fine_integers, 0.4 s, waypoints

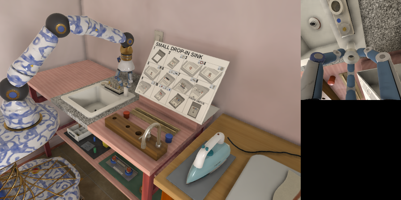R 558 -177 811, -1 1 -100, 69 -73 -1, 30, tips 0 -22 146, 21 12 146, -19 11 145. Base. Camera -181 -942 1340, 68 53 -51, 65 -76 6
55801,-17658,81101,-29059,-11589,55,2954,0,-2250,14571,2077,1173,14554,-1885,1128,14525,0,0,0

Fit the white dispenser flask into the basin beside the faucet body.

55865,-17690,80076,-29067,-11589,37,1510,0,-269,13584,-382,-360,13144,462,-291,13138,-6,4,0
